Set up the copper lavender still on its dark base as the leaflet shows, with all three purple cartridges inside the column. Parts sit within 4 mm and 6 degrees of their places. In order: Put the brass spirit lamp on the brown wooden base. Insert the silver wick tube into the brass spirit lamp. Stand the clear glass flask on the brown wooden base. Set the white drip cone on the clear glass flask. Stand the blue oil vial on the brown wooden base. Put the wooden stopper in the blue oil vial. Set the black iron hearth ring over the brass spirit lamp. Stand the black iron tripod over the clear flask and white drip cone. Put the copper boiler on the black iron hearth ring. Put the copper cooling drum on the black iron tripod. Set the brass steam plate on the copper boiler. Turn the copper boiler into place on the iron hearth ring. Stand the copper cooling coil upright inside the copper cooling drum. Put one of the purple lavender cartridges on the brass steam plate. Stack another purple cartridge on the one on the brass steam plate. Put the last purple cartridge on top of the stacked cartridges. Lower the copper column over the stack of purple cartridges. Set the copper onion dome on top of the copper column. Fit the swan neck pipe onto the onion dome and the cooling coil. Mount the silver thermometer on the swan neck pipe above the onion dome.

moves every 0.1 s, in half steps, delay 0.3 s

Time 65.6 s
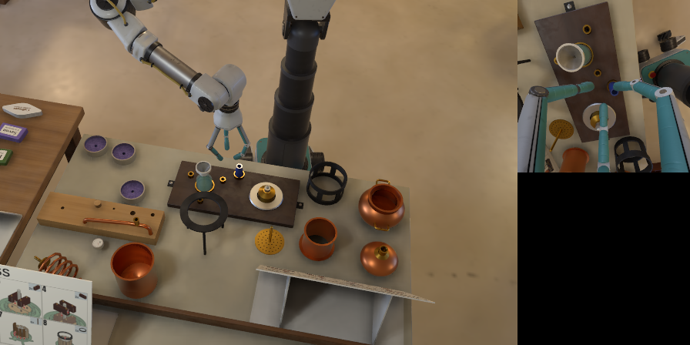C552 R492803504501600500578499562037t500475699i521513699m478513699e418704543

R357506450
R357514450499498501500
R357518450
R359522452
R359524452499500501500
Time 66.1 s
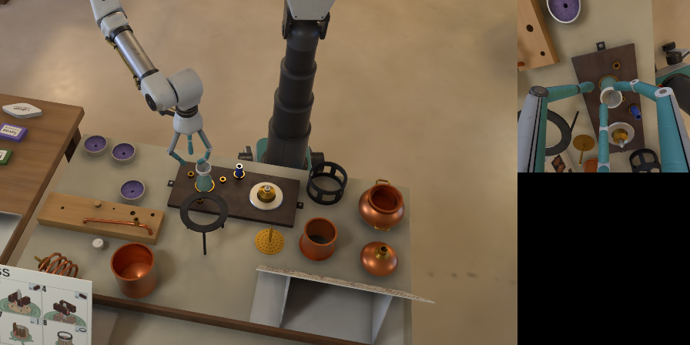C552 R464800495501600501578499562037t500475699i521513699m478513699e410691554

R359526452e500496497
R359526452
R360526451
R361526452
R364526452
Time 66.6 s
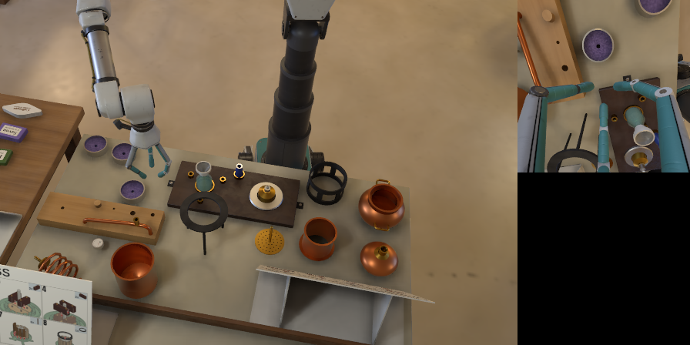C552 R433806484501600501578499563037t500475699i521513699m478513699e409688557

R374524457
R388520463
R409516470
R431512477
R458506487
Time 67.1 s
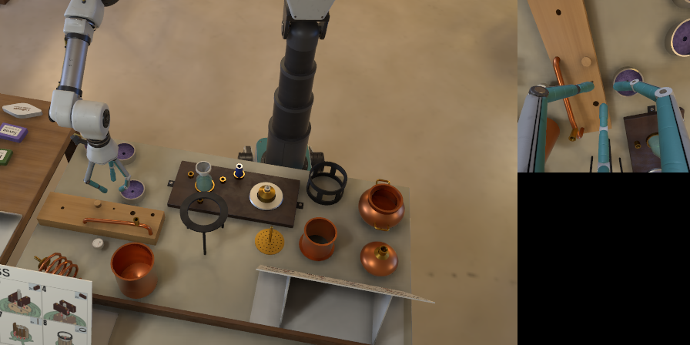C552 R406812474501600501578499563037t500475699i521513699m478513699e411693552

hold
hold
hold
R501496501
hold
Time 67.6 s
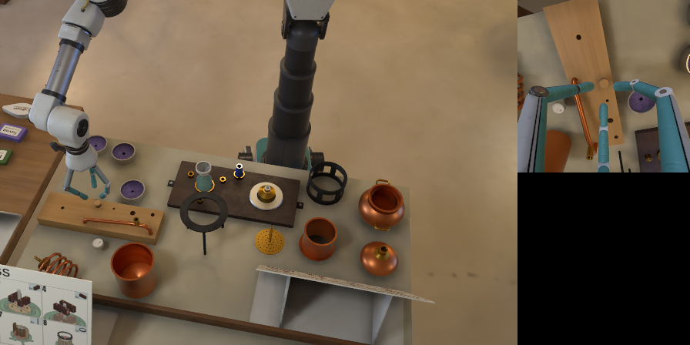C552 R397813471501600500578499563037t500475699i521513699m478513699e413697548

R501500501
R503514503
R503534503500500503500
R503554503
R503564503
R501562504
R501550501
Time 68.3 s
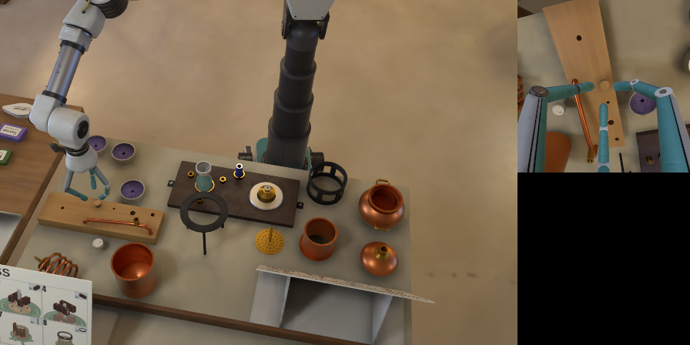C552 R397816471500600500578500563037t500475699i521513699m478513699e414698548

R503532503
hold
hold
hold
hold
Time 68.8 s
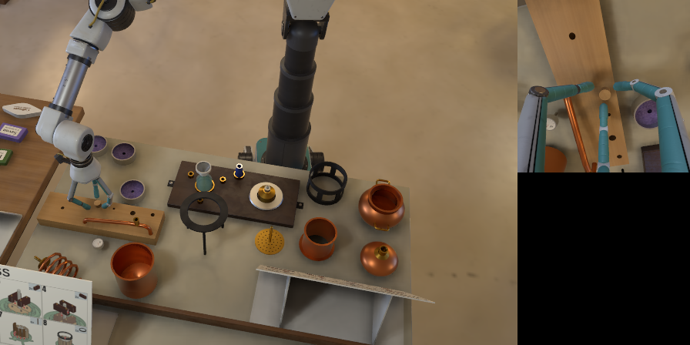C552 R397828471500600500578500563037t500475699i521513699m478513699e418706544

Rt500504500i496497500m504498500
hold
Rt500504500i496497500
Rt500504500i496498500m504498500
Rt500504500i496498500
Rt500504500i496498500m504498500
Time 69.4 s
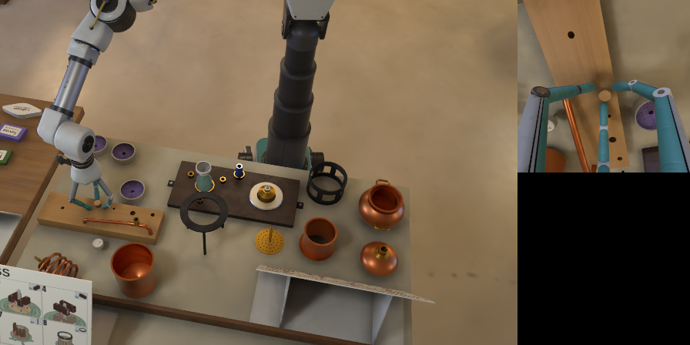C552 R397828471499600500578500563030t500479699i518510699m481511699e418706544

Rt500504500i496498500m503498500
Rt500504500i496498500m503498500
Rt500504500i496498500m504498500
Rt500504500i501500500m499500500
Rt500502499i496497498m504498498
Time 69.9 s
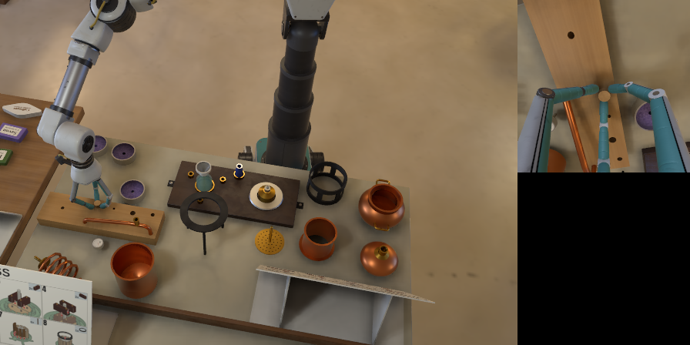C552 R397828471499600500578500563018t500485699i513507699m485509699e418706544

Rt500505498i490494496m509495497
Rt500508496i485492494m515491494
Rt500509497
R501492501
R503480503m514493495
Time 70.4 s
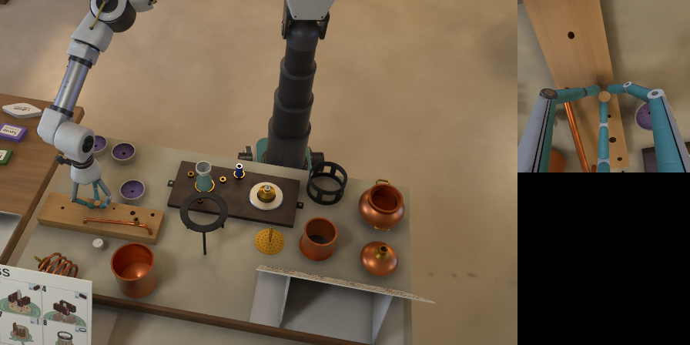C552 R397828471499600500578500563015t500488699i512506699m486508699e418706544

R503468503i486494495
R503460503
R508450503
R514438506
R531426512
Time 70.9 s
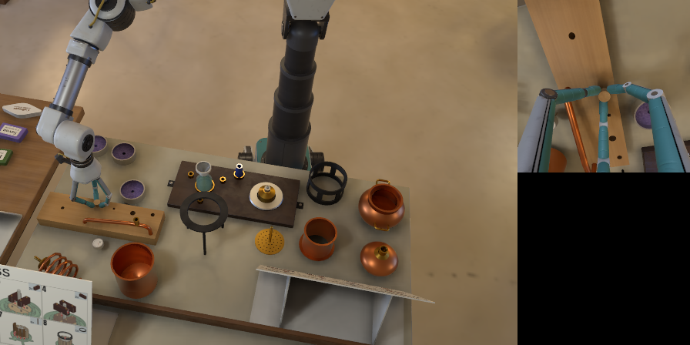C552 R397825471499600500578501563014t500488698i511506699m486508699e417703545

R553418521
R581418531
R605424541
R624434548
R636444551
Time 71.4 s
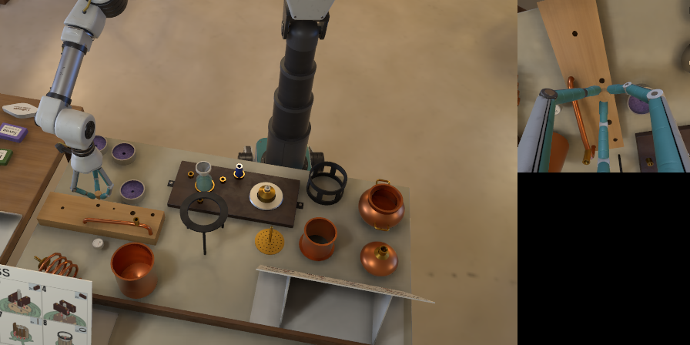C552 R402813473499600500578501563014t500488698i511506699m486508699e411693552

R641452551
R644460554i485495495m515493495
R644466554
R645472555
R646476552
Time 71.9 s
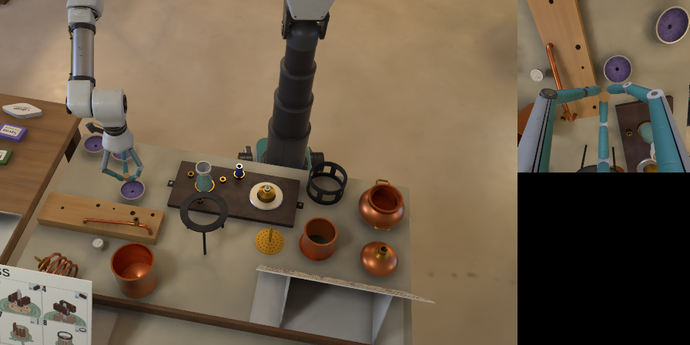C552 R423802480498600500578502563014t500488698i511506699m486508699e408686558

R647478554
R647482554
R647484554e514524465
R647490554m515494495
R647494554
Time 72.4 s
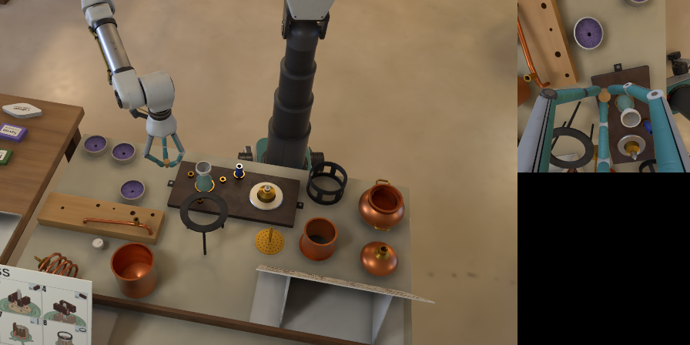C552 R455797491499600500578501563014t500489698i511507699m486508699e409687557

R646502552
R641510554
R629520549
R612532543
R585540532
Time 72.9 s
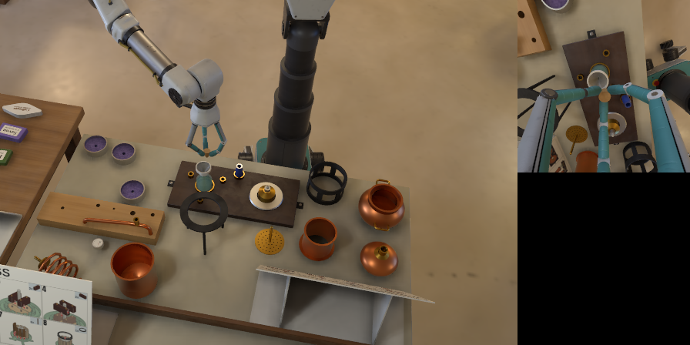C552 R483796501499600500578501563014t500489698i511507699m486508699e414697546

R559546522
R533540515
R517526509
Rt500507498m516494495
hold
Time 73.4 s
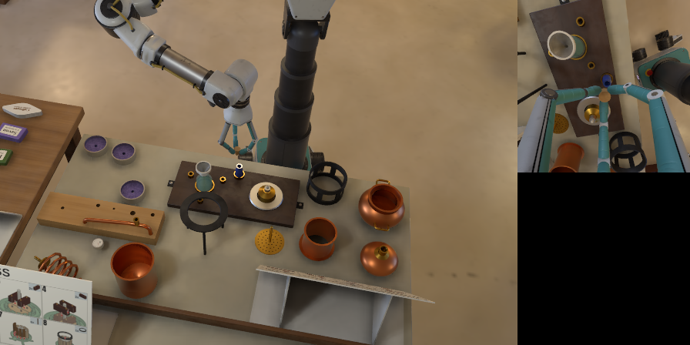C552 R502803508499600500578501563014t500489698i511507699m486508699e423709538

hold
hold
R499514501500500497500
R497530500500500494500
R496544501500500494500
